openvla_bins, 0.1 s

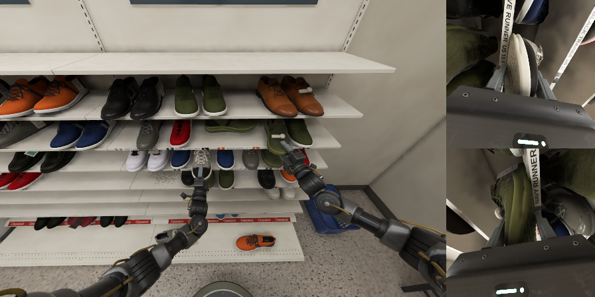R 281 -2 719, -30 -67 68, -1 72 69, 55. L -118 125 817, -2 -73 68, 0 -68 -73, 53. Base. Head 0 42. Camera 1529, 0 -74 -67

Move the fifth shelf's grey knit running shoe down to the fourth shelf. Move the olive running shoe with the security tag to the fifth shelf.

127 142 112 128 128 128 104 128 142 113 128 128 128 101 128 128 128 128 128
